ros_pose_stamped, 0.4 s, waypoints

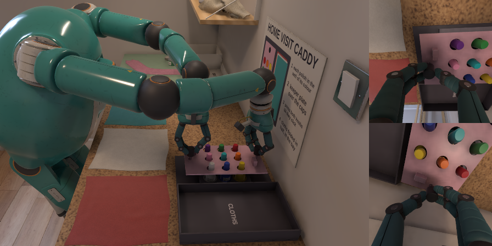R 650 -235 879, 15 7 -99, -42 91 1, 11, tips 0 -14 145, 12 14 146, -12 14 146. L 442 -232 881, -1 -10 -99, 100 -9 0, 13, tips 0 15 145, 12 -14 146, -12 -16 146. Base. Camera 360 -953 1411, 7 85 -52, 100 -6 3
right_pose: {position: {x: 0.6500, y: -0.2350, z: 0.8787}, orientation: {x: -0.216, y: 0.973, z: 0.020, w: 0.080}}
right_gripper: {position: 0.0109}
right_thumb: {thumb_x: 0.0000, thumb_y: -0.0139, thumb_z: 0.1446}
right_index: {index_x: 0.0115, index_y: 0.0139, index_z: 0.1461}
right_middle: {middle_x: -0.0115, middle_y: 0.0143, middle_z: 0.1461}
left_pose: {position: {x: 0.4420, y: -0.2316, z: 0.8806}, orientation: {x: 0.738, y: 0.673, z: -0.040, w: 0.033}}
left_gripper: {position: 0.0130}
left_thumb: {thumb_x: 0.0000, thumb_y: 0.0151, thumb_z: 0.1446}
left_index: {index_x: 0.0115, index_y: -0.0142, index_z: 0.1461}
left_middle: {middle_x: -0.0115, middle_y: -0.0157, middle_z: 0.1464}
base: {forward: 0.0000, left: 0.0000, turn_left: 0.000}

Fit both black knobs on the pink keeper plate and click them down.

right_pose: {position: {x: 0.6497, y: -0.2350, z: 0.8717}, orientation: {x: -0.216, y: 0.973, z: 0.020, w: 0.080}}
right_gripper: {position: 0.0000}
right_thumb: {thumb_x: 0.0000, thumb_y: 0.0154, thumb_z: 0.1276}
right_index: {index_x: 0.0115, index_y: -0.0114, index_z: 0.1333}
right_middle: {middle_x: -0.0115, middle_y: -0.0104, middle_z: 0.1343}
left_pose: {position: {x: 0.4420, y: -0.2312, z: 0.8733}, orientation: {x: 0.738, y: 0.673, z: -0.040, w: 0.034}}
left_gripper: {position: 0.0000}
left_thumb: {thumb_x: 0.0000, thumb_y: -0.0059, thumb_z: 0.1346}
left_index: {index_x: 0.0115, index_y: 0.0020, index_z: 0.1398}
left_middle: {middle_x: -0.0115, middle_y: 0.0034, middle_z: 0.1384}
base: {forward: 0.0000, left: -0.0002, turn_left: 0.000}
